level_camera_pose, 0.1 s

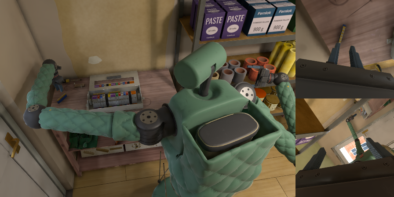R 613 866 1056, -99 -5 13, -10 92 -37, 110. L -663 1029 1135, 1 100 -2, 92 -2 -39, 27. Base. Camera 1139, -2 71 71, 100 2 0
R653717514401495513490592463110 L334757534501600498592498461027 B500500500

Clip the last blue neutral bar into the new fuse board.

L331757534499600499589500455027
